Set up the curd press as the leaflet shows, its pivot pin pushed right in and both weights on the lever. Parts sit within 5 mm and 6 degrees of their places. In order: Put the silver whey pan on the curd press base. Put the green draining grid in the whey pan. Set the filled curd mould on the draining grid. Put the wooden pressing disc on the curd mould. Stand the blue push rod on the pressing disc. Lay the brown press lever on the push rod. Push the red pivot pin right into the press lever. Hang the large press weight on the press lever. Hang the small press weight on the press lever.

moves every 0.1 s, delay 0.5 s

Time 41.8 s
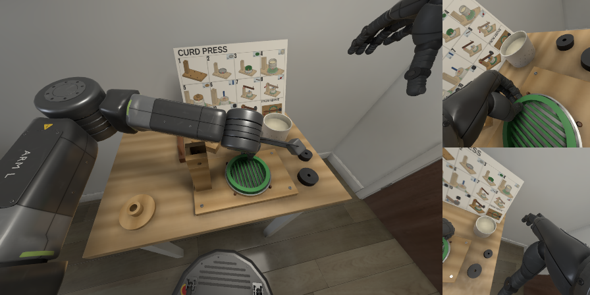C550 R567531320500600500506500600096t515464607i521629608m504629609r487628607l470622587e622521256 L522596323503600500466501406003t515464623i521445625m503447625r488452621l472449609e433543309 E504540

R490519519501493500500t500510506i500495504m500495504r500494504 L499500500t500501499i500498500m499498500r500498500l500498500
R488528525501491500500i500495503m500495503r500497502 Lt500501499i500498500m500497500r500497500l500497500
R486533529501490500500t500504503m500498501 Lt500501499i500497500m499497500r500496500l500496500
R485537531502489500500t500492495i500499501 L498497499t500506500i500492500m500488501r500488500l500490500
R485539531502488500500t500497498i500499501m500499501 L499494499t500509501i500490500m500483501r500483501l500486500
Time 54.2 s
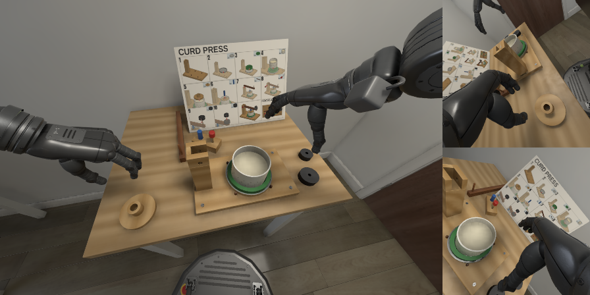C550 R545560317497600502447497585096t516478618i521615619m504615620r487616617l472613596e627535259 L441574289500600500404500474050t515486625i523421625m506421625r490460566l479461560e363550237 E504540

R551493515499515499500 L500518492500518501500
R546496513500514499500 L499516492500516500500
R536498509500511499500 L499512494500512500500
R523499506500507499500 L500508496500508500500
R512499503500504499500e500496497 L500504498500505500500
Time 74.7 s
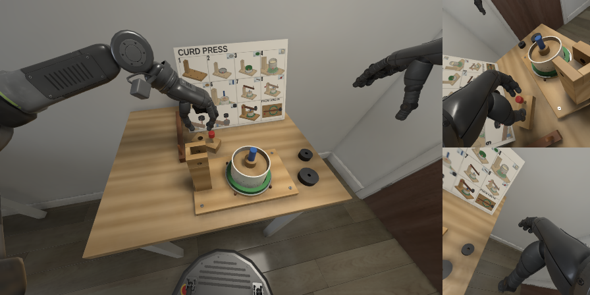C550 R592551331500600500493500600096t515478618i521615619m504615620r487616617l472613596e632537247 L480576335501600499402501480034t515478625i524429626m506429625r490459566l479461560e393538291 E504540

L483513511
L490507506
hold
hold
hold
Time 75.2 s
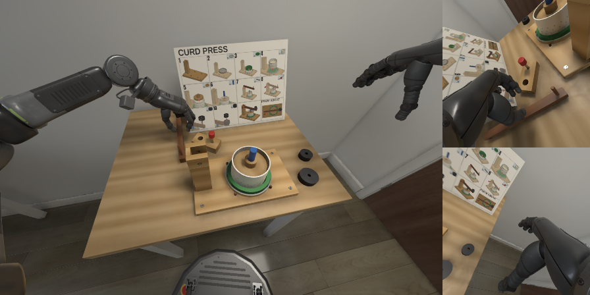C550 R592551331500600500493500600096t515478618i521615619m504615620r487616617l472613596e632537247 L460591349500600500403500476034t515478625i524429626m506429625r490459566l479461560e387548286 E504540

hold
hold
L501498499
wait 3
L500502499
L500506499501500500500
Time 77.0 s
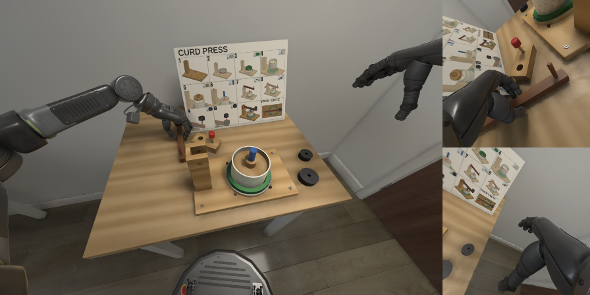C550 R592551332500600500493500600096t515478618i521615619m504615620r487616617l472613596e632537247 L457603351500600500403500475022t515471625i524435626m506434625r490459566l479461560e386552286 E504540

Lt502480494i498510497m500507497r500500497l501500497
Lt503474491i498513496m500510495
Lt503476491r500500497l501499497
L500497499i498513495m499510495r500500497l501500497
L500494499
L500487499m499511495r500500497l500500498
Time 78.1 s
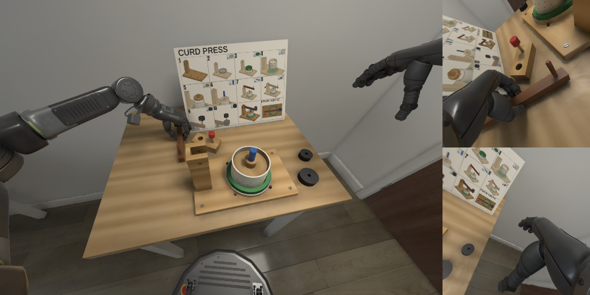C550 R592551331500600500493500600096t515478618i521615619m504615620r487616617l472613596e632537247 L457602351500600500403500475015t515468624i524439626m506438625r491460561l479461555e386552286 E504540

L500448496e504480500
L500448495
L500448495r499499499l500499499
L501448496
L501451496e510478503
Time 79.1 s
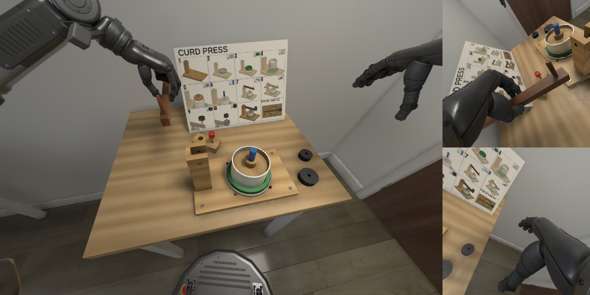C550 R592551332500600500493500600096t515478618i521615619m504615620r487616617l472613596e632537247 L458554348500600500403500475015t515468624i524439626m506438625r490458556l478459551e390532287 E504540

L500498499
hold
L499498499
hold
B497495505
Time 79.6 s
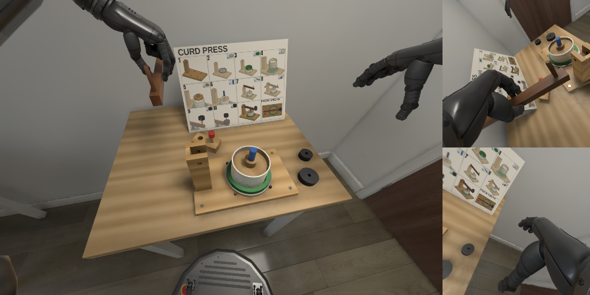C550 R592551331500600500493500600096t515478618i521615619m504615620r487616617l472613596e632536247 L458543347500600500403500475015t515468624i524439626m506438625r490458556l478459551e393527287 E504540

B492486515
B487476526
B483468534
B478460543
B475453550
B473447555
B472444559
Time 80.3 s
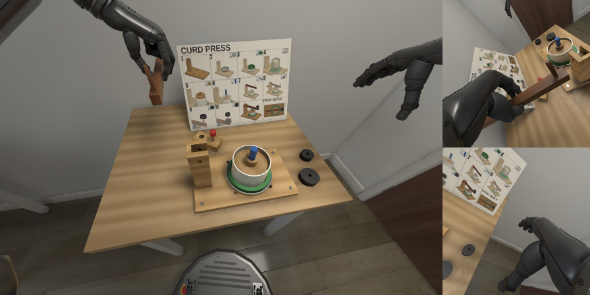C551 R592551331500600500493500600096t515478618i521615619m504615620r487616617l472613596e633536246 L458543346500600500403500475015t515468624i524439626m506438625r490458556l478459551e394527286 E504540

B471442562
B470441563
B471443561
B473446557
B475451552
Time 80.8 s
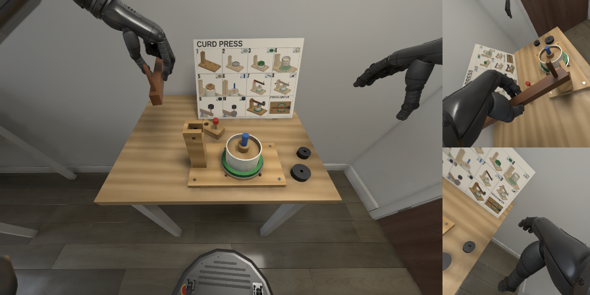C550 R592551331500600500493500600096t515478618i521615619m504615620r487616617l472613596e632536247 L458543347500600500403500475015t515468624i524439626m506438625r490458556l478459551e393527287 E504540

B478458545
B481466537
B486474528
B491483519
B495492509
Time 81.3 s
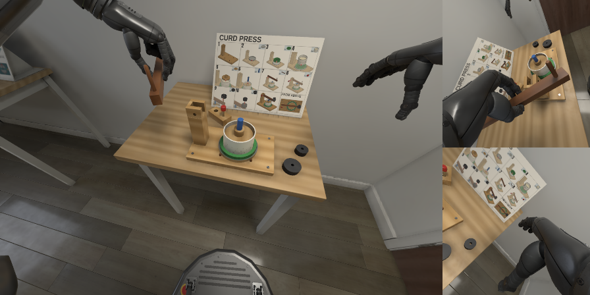C550 R592551332500600500493500600096t515478618i521615619m504615620r487616617l472613596e631537248 L458542347500600501403500475015t515468624i524439626m506438625r490458556l478459551e393527288 E504540

hold
hold
hold
L501498498
hold
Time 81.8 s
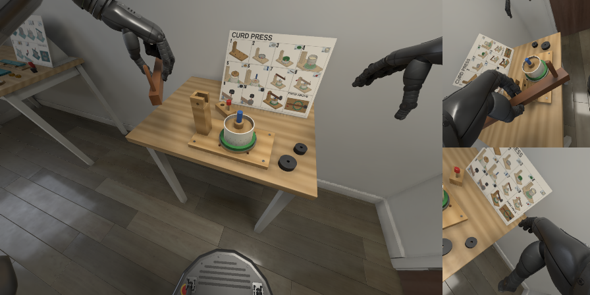C550 R591551332500600500493500600096t515478618i521615619m504615620r487616617l472613596e631536248 L457543347500600501403500475015t515468624i524439626m506438625r490458556l478459551e392527287 E504540

hold
hold
hold
E499495
E496476
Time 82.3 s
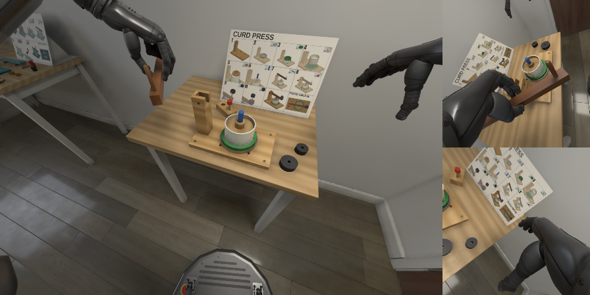C550 R592551331500600500493500600096t515478618i521615619m504615620r487616617l472613596e632536247 L458543347500600500403500475015t515468624i524439626m506438625r490458556l478459551e393527287 E504540

E493454
E492443
E494453
hold
hold
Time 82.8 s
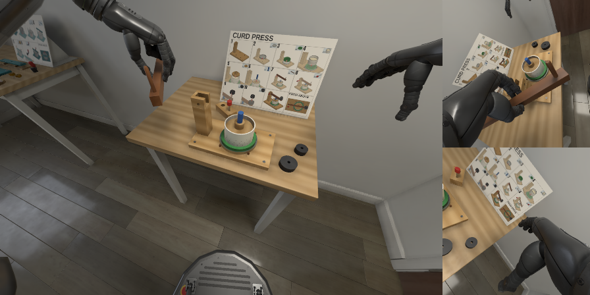C549 R591551331500600500493500600096t515478618i521615619m504615620r487616617l472613596e632537247 L457543346500600500403500475015t515468624i524439626m506438625r490458556l478459551e393528286 E504538

hold
hold
hold
hold
L503498499500498500500
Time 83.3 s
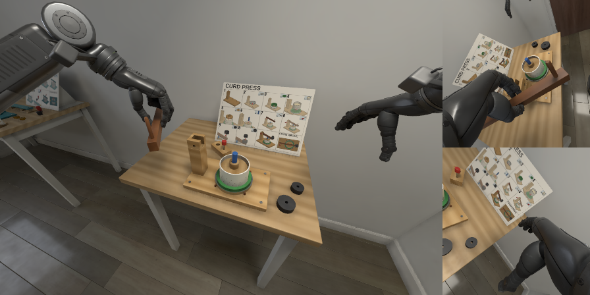C537 R588556332500600500490500600096t515478618i521615619m504615620r487616617l472613596e631541249 L454547343500600500404500472015t515468624i524439626m506438625r490458556l478459551e391532281 E502526

L508497499500496501500
L516497499499493501500
L523497499499489502500
L530497499498486503500
L534497499498484503500
L535499499498483502500e519483506
L534501499498483502500e520484506
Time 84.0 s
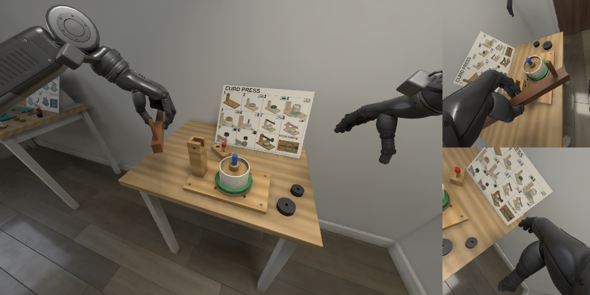C536 R588556332500600500490500600096t515478618i521615619m504615620r487616617l472613596e631541249 L458547343499600500406499467015t515468624i524439626m506438625r490458556l478459551e393531282 E502526

L534502499498484503500e524484507
L534504500498483503500e526486508
L534506500498483503500e528485507
L534508499498483502500e530486507
L534509499499483502500e532487507
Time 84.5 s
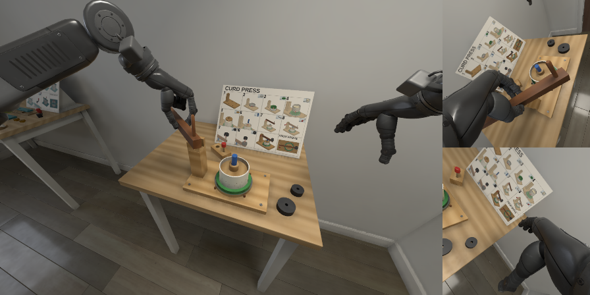C536 R588556332500600500490500600096t515478618i521615619m504615620r487616617l472613596e631541249 L474547343495600494419493442015t515468624i524439626m506438625r490458556l478459551e401524285 E502526

L534512500499483503500e534490507
L534513500498483503500e538491507
L533515499498483502500e538494507
L530514499498485502500e536496505
L525513499499487502500
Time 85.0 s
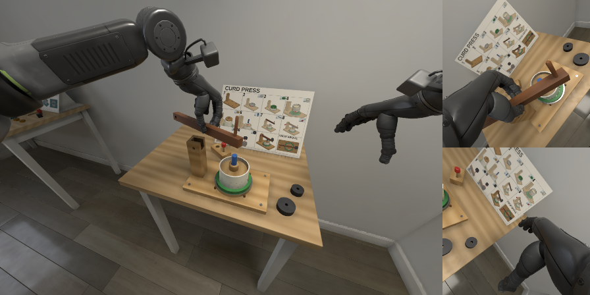C536 R588556332500600500490500600096t515478618i521615619m504615620r487616617l472613596e631541249 L493551343492599488441486420015t515468624i524439626m506438625r490458556l478459551e416516289 E502526

L518509499499491501500
L510504499500495501500
L503502499500497500500
L500500499500499500500
hold
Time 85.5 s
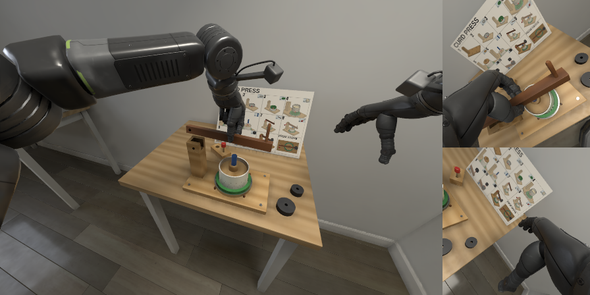C536 R588556332500600500490500600096t515478618i521615619m504615620r487616617l472613596e630541249 L509559343492598483466481408015t515468624i524439626m506438625r490458556l478459551e434513292 E502526

hold
hold
hold
hold
L498498499
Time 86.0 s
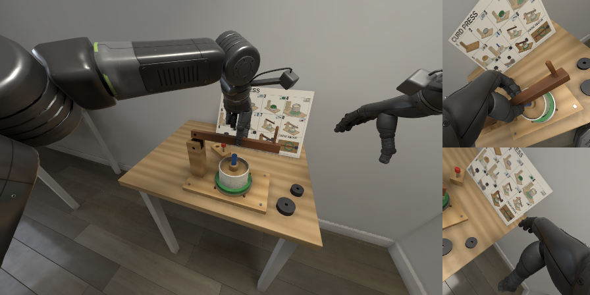C536 R588556332500600500490500600096t515478618i521615619m504615620r487616617l472613596e630541249 L513561343492598482471480406015t515468624i524439626m506438625r490458556l478459551e438513292 E502526

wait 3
L498501499
L498503499
L498506499
L499507499500499500500
L500506500
L500503501
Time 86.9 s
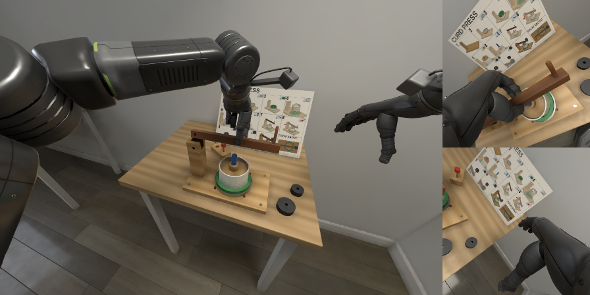C536 R588556332500600500490500600096t515478618i521615619m504615620r487616617l472613596e630541249 L512560343492598482471480406015t515468624i524439626m506438625r490458556l478459551e438513292 E502526

L500501502501500500500
L500501502502500499500
L499502499506500498500
L497504497509500497500
L497505495511500496500
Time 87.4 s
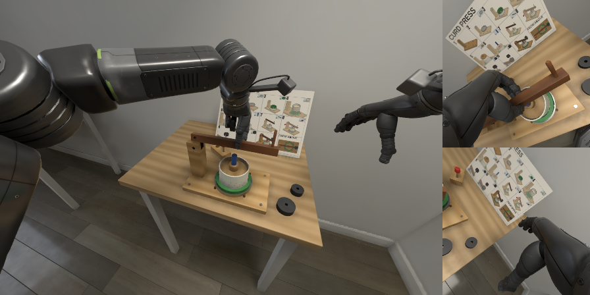C536 R588556332500600500490500600096t515478618i521615619m504615620r487616617l472613596e631541249 L512564344492598481472480406015t515468624i524439626m506438625r490458556l478459551e438514293 E502526

L496508494511500496500e487494495
L497510495508500497500e491496496
L498510497504500498500e496500499
L498508499502500499500
L497503500
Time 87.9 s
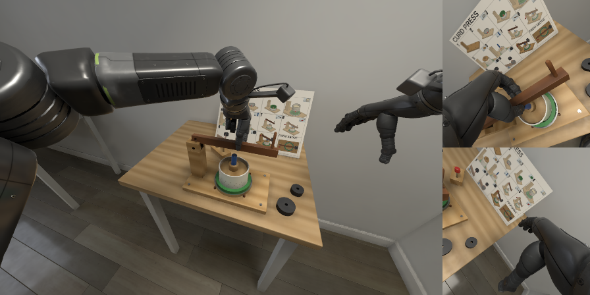C536 R588556332500600500490500600096t515478618i521615619m504615620r487616617l472613596e630541249 L512566344495599491472490405015t515468624i524439626m506438625r490458556l478459551e433514292 E502526

L496500499
L496499499t504477492i498512496r500499500l500499500
hold
hold
hold
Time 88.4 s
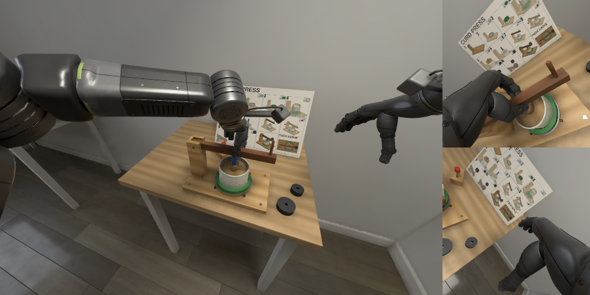C537 R588556332500600500490500600096t515478618i521615619m504615620r487616617l472613596e630541249 L512571344499600501471501404015t514468624i524439626m506438625r490458556l478459551e430513291 E502526

L498499499501500500500t502488497i499506498m499506498
Lt499500500i499500500m500501500
L498499499501500500500t500501500i500499500m500499500
Lt500501500i500498500m500498500
Lt500501500i500498500m500498500
L499498499t500502500i500497500m500497500
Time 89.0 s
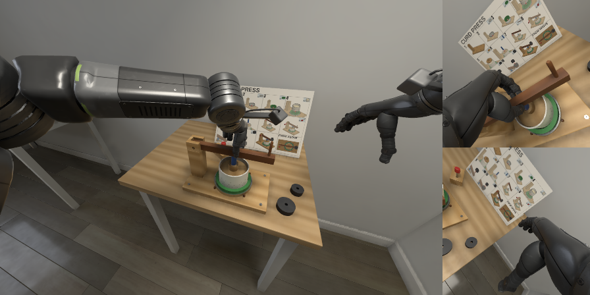C536 R588555332500600500490500600096t515478618i521615619m504615620r487616617l472613596e630541249 L511571344499600501471501404015t515468624i524439626m507438625r490457556l478458551e430513291 E502526

L500495499t500508500i500492500m500492500r500502503l500501501
L500491499m500493500r500503504l501503503
L499484499t500505500r500502506l501502506
L498478502499501500500t500500499i499500500m500501500l501501504
L496478511499504500500t500502500i500498500m500498500l500500502
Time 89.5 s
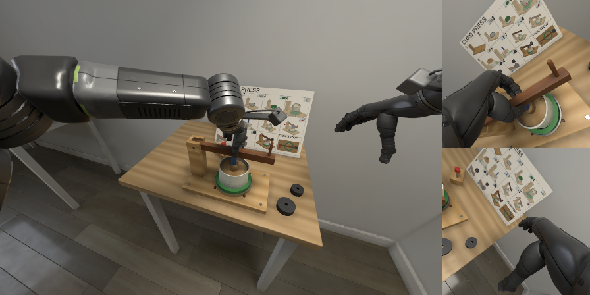C536 R588555332500600500490500600096t515478618i521615619m504615620r487616617l472613596e631541249 L511572344499600502471502404020t515471625i524436626m506436625r490457556l478458551e430513291 E502526

L494482522499507499500t500502500r500500502l500500502
L491494534499510499500r500500502e499516510
L488506542500512499500r500500502e501524515
L487519545500513500500r500500502l500500502e503529516
L487526545500514500500r500500502
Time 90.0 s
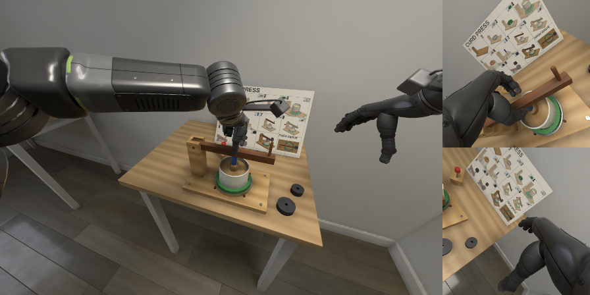C536 R588555332500600500490500600096t515478618i521615619m504615620r487616617l472613596e631541249 L511564345499600502470501405033t515477624i524429626m506429625r490460562l478460556e429512291 E502526

L489530542500514499500
L489533541500513499500l501500501
L490531537501511500500
L492526532501509500500
L494518522501507500500
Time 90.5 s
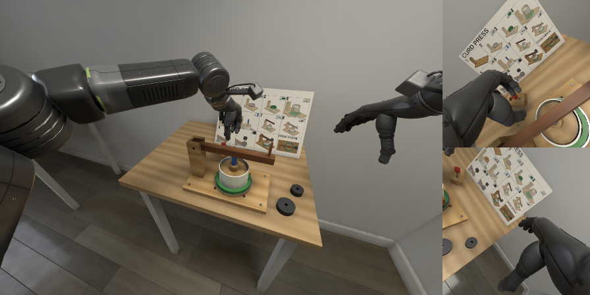C536 R588556332500600500490500600096t515478618i521615619m504615620r487616617l472613596e631541249 L506567365499600500452500412038t515479625i524427626m506427625r490460565l478461558e430525298 E502526

L495511512501504500500
L496505505501502500500
hold
hold
hold
